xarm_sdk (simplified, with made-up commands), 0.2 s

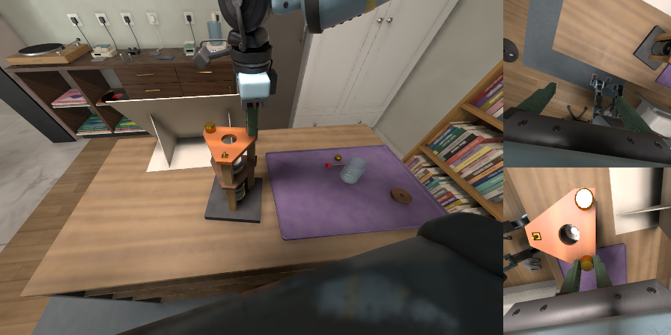R 506 -101 273, 0 0 -100, 99 -14 0, 24. L 329 300 383, 0 0 -100, 0 -100 0, 110. Base. Camera 196 -20 503, 63 -17 -76, -26 -97 0
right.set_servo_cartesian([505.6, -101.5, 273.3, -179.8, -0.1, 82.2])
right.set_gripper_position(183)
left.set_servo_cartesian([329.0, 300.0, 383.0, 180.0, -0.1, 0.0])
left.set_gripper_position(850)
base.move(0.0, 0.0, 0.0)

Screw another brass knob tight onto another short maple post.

right.set_servo_cartesian([506.4, -101.6, 273.3, -179.7, -0.1, 81.7])
right.set_gripper_position(1)
left.set_servo_cartesian([329.5, 299.7, 382.9, 180.0, -0.1, 0.0])
base.move(0.1, 0.0, 0.0)
